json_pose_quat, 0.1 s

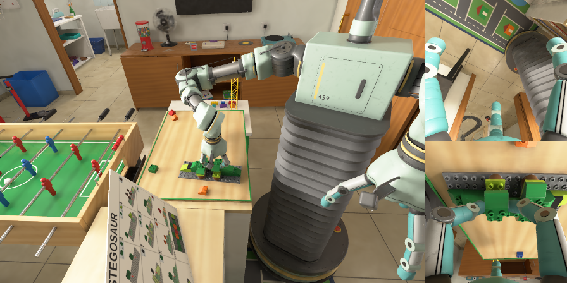R 331 -331 90, -21 -9 -97, -9 -99 11, 92, tips 0 -24 146, 22 13 147, -98 57 126. L 529 137 340, 0 0 -100, 0 -100 0, 142, tips 0 82 147, 71 -41 147, -71 -41 147. Base. Camera 862 31 708, -64 -45 -62, -54 84 -5
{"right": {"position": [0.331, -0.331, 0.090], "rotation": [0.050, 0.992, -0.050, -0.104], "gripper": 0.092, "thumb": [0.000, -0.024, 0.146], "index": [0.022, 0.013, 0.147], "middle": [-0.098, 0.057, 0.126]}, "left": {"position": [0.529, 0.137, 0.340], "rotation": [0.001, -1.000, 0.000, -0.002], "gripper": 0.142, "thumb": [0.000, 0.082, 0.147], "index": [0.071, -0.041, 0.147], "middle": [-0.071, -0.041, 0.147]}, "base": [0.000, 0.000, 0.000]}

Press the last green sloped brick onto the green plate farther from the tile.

{"right": {"position": [0.332, -0.330, 0.091], "rotation": [0.067, 0.991, -0.056, -0.102], "gripper": 0.077, "thumb": [0.000, -0.019, 0.144], "index": [0.015, 0.004, 0.144], "middle": [-0.097, 0.057, 0.127]}, "left": {"position": [0.530, 0.137, 0.340]}}
